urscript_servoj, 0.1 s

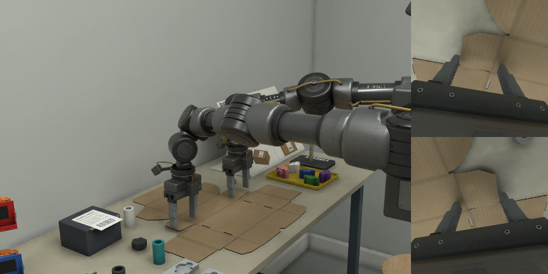R joints 91 -9 -130 29 -71 34 -45, 675 -121 26, 0 -4 -100, -3 -100 4, 72. L joints 91 -5 -129 29 -71 32 -52, 682 158 28, 0 4 -100, -3 -100 -4, 72. Torso joints 675. Base. Camera -123 1111 607, 58 -77 -27, -80 -60 -3
servoj([1.5920, -0.1558, -2.2726, 0.5070, -1.2336, 0.5861, -0.7828]) # right
rq_move(88) # right
servoj([1.5940, -0.0921, -2.2518, 0.5133, -1.2446, 0.5626, -0.9097]) # left
rq_move(88) # left
set_torso([0.675])
set_base([0.000, 0.000, 0.0000])

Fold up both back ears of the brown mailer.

servoj([1.5602, -0.0479, -2.1193, 0.5906, -1.1844, 0.4891, -0.8066]) # right
servoj([1.5580, 0.0119, -2.1035, 0.5791, -1.2005, 0.4808, -0.9377]) # left
set_torso([0.683])
set_base([0.000, 0.000, -0.0003])
